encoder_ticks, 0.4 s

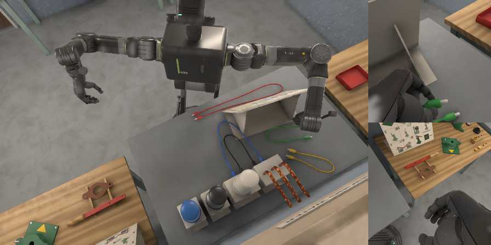R joints 130 97 -92 118 102 -105 57, 275 -408 1203, -22 42 -88, 84 -38 -39, 28, tips 15 25 124, 21 69 125, 4 68 125, -12 69 122, -28 71 110. L joints 90 101 -107 104 77 -104 -145, 170 617 961, 7 46 -88, 91 32 24, 3, tips 13 -34 124, 17 -58 125, 7 -45 62, -10 -43 55, -22 -42 50. Torso joints 367. Base. Camera 740 132 2089, -40 -13 -91, -17 98 -6
3524,3155,1004,3388,3213,854,2700,28,15,25,124,21,69,125,4,68,125,-12,69,122,-28,71,110,3067,3193,832,3234,2928,870,395,3,13,-34,124,17,-58,125,7,-45,62,-10,-43,55,-22,-42,50,367,0,0,2048

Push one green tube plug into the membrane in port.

3524,3154,1003,3388,3212,855,2701,28,15,25,124,21,69,125,4,68,125,-12,69,122,-28,71,110,3129,3279,958,3404,2965,855,350,0,22,-74,102,25,-19,100,7,-45,62,-11,-44,55,-22,-42,50,367,0,0,2048
